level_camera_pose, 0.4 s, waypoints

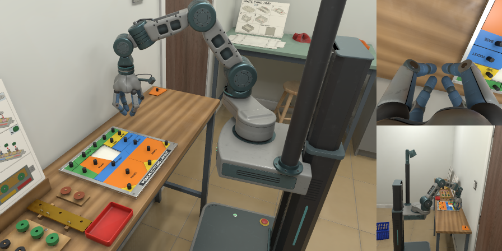R -217 565 1021, 0 100 -1, -78 -1 -63, 22, tips 0 -21 157, 21 0 158, 0 20 157, -20 0 158. Base. Camera 634, 2 53 85, 100 -3 0
R446641505500600499422499437022t500500500i500500500m500500500r500500500 B500500500

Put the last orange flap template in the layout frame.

R455641541500600500415500447021i499500500m500499500
